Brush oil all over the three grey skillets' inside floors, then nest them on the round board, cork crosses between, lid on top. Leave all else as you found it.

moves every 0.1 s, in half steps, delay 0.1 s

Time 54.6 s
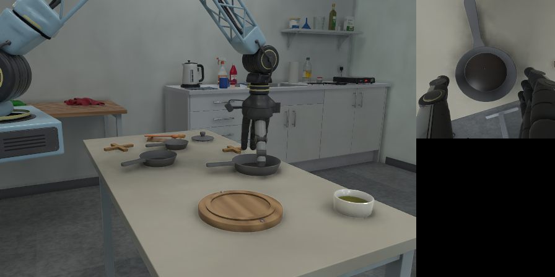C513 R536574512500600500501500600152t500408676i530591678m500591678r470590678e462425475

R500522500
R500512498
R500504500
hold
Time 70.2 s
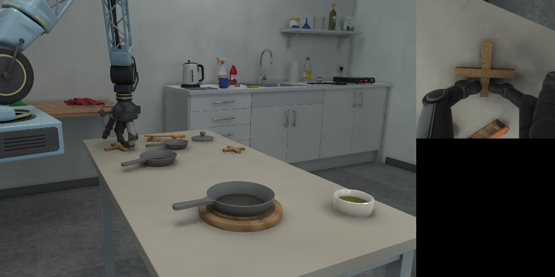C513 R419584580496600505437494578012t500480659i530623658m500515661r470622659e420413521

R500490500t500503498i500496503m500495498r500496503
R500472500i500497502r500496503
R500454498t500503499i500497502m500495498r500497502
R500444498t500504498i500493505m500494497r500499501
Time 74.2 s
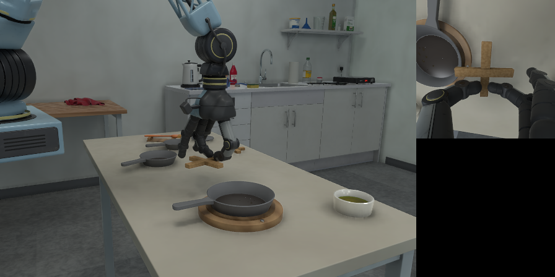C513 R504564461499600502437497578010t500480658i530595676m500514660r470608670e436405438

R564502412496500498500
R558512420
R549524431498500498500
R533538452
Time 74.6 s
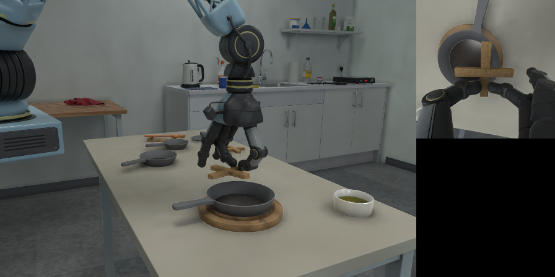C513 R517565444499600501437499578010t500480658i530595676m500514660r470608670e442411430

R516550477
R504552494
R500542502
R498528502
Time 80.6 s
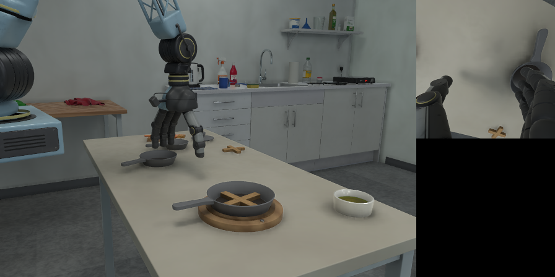C513 R475564504501600500432501573146t500415676i530583678m500584678r470583678e426398464

R438502588
R440508586502496500500
R449516573
R464524554
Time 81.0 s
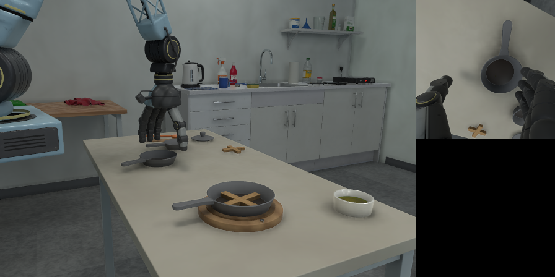C513 R461565524501600500430501571146t500414676i530583678m500584678r470583678e424398476

R480524531
R491516511
R498508502
hold
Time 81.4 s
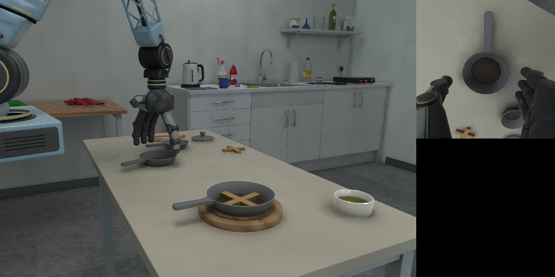C513 R457569530500600500430500571146t500414676i530583678m500584678r470583678e426400481

hold
hold
R498516498500498500500t500503500i500499500m500498500r500499500
R498532498t500506500i500495500m500495500r500495500
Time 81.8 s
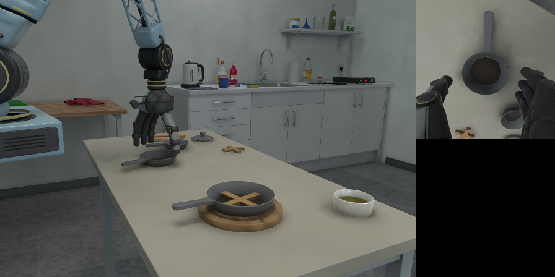C513 R457569530500600500429500571146t500414676i530583678m500584678r470583678e427401481

R498540498m500495500
R500534500i500496500m500496500r500496500
R500522500t500505502i500498501m500498501r500498501
R500512500t500498500i500499500m500499500r500499500
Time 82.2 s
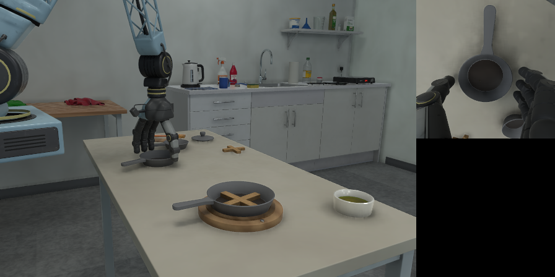C513 R457577530500600500429500570134t500420676i530578678m500578678r470578678e432404486

Rt500499500i500500499r500500499
Rt500506501i500496500m500495500r500496500
Rt500500499i500500499m500500499r500500499
Ri500501500m500501500r500501500
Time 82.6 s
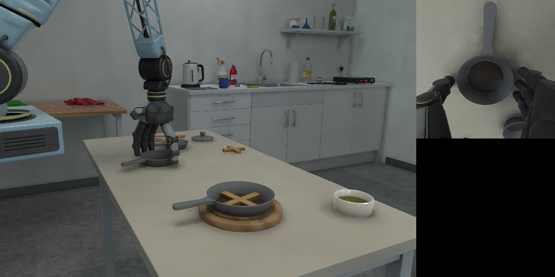C513 R457578530500600500429500570130t500422677i530576678m500575678r470576678e432405486

R500500500t500499499i500499500m500499500r500499500
Rt500503499i500495500m500495500r500495500
Rt500505500i500495500m500495500r500495500
Rt500505500i500495500m500495500r500495500
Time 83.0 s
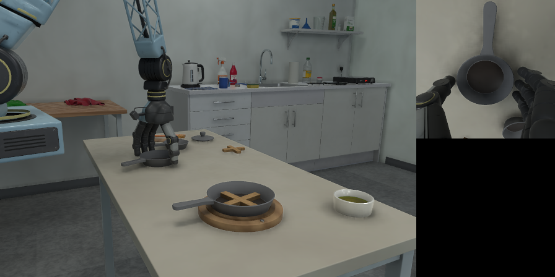C513 R457578530500600500429500570129t500422676i530575678m500575678r470575678e432405486

Ri500495500m500495500r500495500
Ri500495500m500495500r500495500
Rt500498500i500495500m500499500r500495500
Ri500495500m500501500r500495500
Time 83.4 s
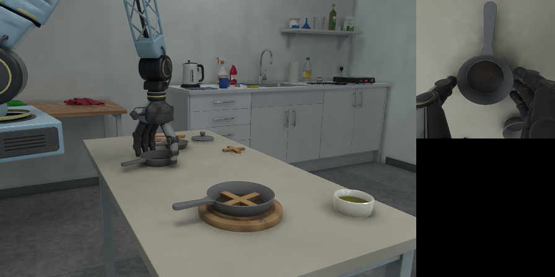C513 R457578530500600500429500570121t500426676i530568678m500570678r470568678e432405486

Ri500495500r500495500
Ri500495500r500495500
Ri500495500r500495500
Ri500495500r500495500
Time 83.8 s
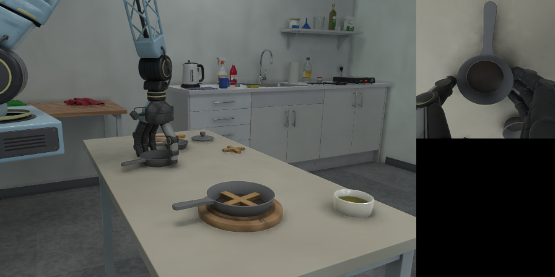C513 R457578530500600500429500570124t500424676i530563678m500571678r470563678e432405486

Ri500499500r500495500
Rt500508500i500498500m500498500r500498500
Rt500518501i500494500m500493501r500494500
Rt500526501i500488500m500488501r500489500
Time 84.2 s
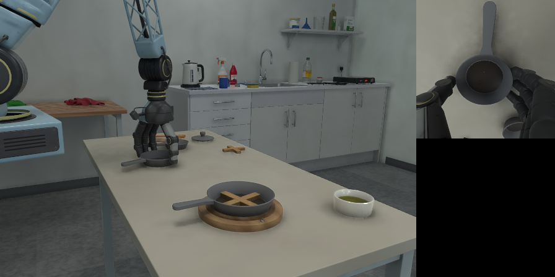C513 R457578530500600500429500570123t500424676i530561678m500570678r470560678e432405486

R500496500t500527501i500486500m500487501r500486500
R500482500t500528500i500483500m500485501r500484500
R500462500r500484500
R500448500m500486501
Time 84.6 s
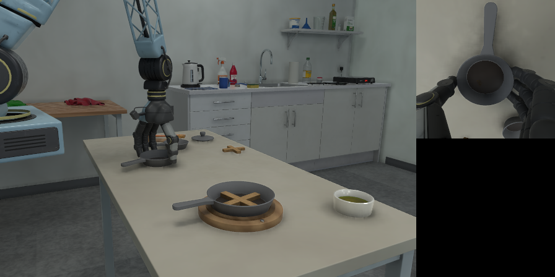C513 R457576530500600500429500570117t500428676i530561678m500568678r470559678e430403484

R500444500
R500460500
R500480500
R500494500
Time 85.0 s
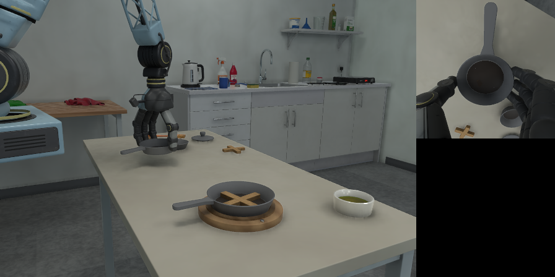C513 R457567530501600500429500570117t500428676i530561678m500568678r470559678e424399479

hold
hold
hold
R505482492
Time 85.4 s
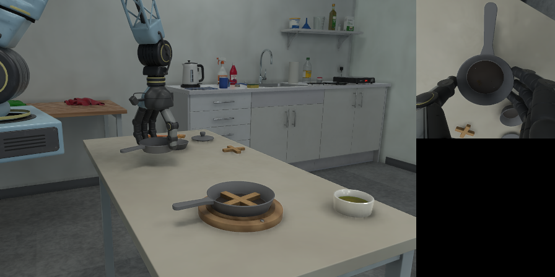C513 R457567530500600500429500570117t500428676i530561678m500568678r470559678e424399479

R511466481
R527462454500504502500
R543474429500508502500
R556486412500510502500
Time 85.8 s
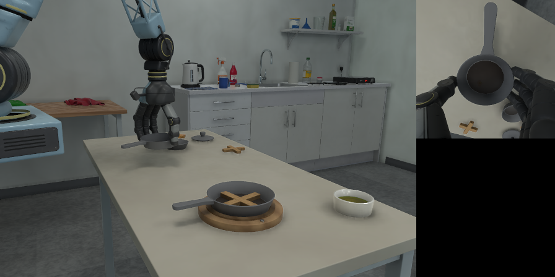C513 R461561524500600500430500571117t500428676i530561678m500568678r470559678e421396471

R559492404498510500500
R559496402498510500500
R559498402498510500500
R561498402498510500500
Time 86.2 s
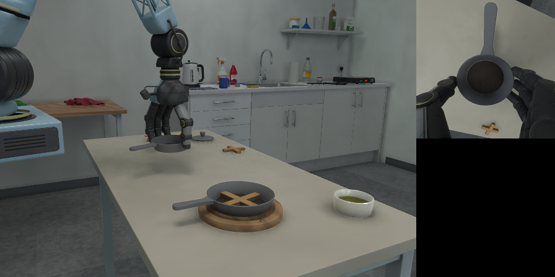C513 R473560504499600500435499576117t500428676i530561678m500568678r470559678e422396462

R561498404498510500500
R559496404498510500500
R559496402498510500500
R561496402498510498500
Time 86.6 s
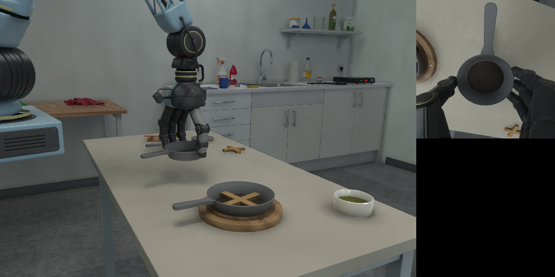C513 R485560484499600500441499581117t500428676i530561678m500568678r470559678e425398453

R559498402498510498500
R559498402498510500500
R559498404500510500500
R559498404500510500500
